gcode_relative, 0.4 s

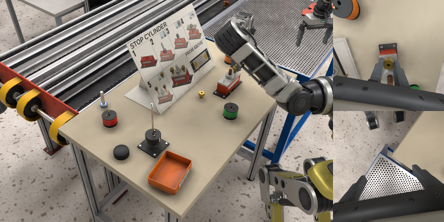R 402 -32 967, 0 0 -100, 0 100 0, 110. L 391 291 889, 0 0 -100, -92 -40 0, 24. Base. Camera -681 773 1699, 72 -12 -68, -17 -99 0

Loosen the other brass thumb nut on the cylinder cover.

T2 G91 G1 X0.1 Y0.0 Z0.0 A0.1 B0.5 C0.0 S38.9
